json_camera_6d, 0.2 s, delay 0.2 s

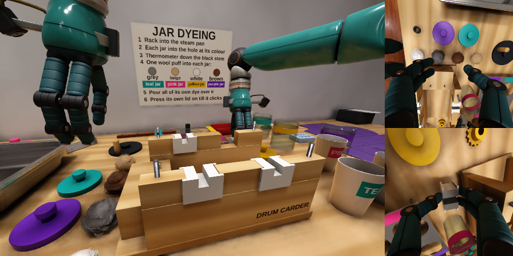R 135 41 404, -2 100 2, -1 2 -100, 22, tips 0 -19 145, 12 19 146, -12 20 146. L -159 -7 212, -16 94 32, -23 -35 91, 57, tips 0 38 146, 12 -36 147, -12 -36 147. Base. Head -12 17. Camera 1081, 0 -96 -30
{"right": {"position": [0.135, 0.041, 0.404], "rotation": [1.000, 0.018, -0.012, -0.012, 0.021, -1.000], "gripper": 0.022, "thumb": [0.000, -0.019, 0.145], "index": [0.012, 0.019, 0.146], "middle": [-0.012, 0.020, 0.146]}, "left": {"position": [-0.159, -0.007, 0.212], "rotation": [-0.959, -0.071, -0.273, -0.233, -0.347, 0.909], "gripper": 0.057, "thumb": [0.000, 0.038, 0.146], "index": [0.012, -0.036, 0.147], "middle": [-0.012, -0.036, 0.147]}, "base": [0.000, 0.000, 0.000], "head": [-0.206, 0.300]}

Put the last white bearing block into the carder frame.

{"right": {"position": [0.125, -0.042, 0.363], "rotation": [0.999, 0.001, 0.047, 0.047, 0.022, -0.999], "gripper": 0.007, "thumb": [0.000, 0.010, 0.129], "index": [0.012, -0.004, 0.137], "middle": [-0.012, -0.004, 0.137]}, "left": {"position": [-0.159, -0.007, 0.212], "rotation": [-0.959, -0.070, -0.273, -0.233, -0.346, 0.909], "gripper": 0.114, "thumb": [0.000, 0.066, 0.145], "index": [0.012, -0.065, 0.146], "middle": [-0.012, -0.065, 0.146]}, "base": [0.000, 0.000, 0.000], "head": [-0.206, 0.300]}
